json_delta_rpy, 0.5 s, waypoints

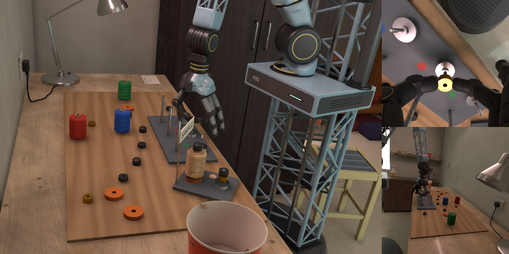R 448 -36 76, 1 1 -100, -49 87 0, 20, tips 0 -23 158, 30 96 176, 0 20 160, -30 97 176. Camera 1171 1009 623, -52 -75 -41, -85 52 11

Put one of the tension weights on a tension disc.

{"arm": {"position": {"x": -0.9, "y": 0.3, "z": -12.2}, "grip": 0.03, "thumb": {"thumb_x": 0.0, "thumb_y": 2.8, "thumb_z": -1.3}, "index": {"index_x": 0.0, "index_y": 0.4, "index_z": -0.6}, "middle": {"middle_x": 0.0, "middle_y": -5.2, "middle_z": -2.2}, "ring": {"ring_x": 0.0, "ring_y": 0.4, "ring_z": -0.2}}}
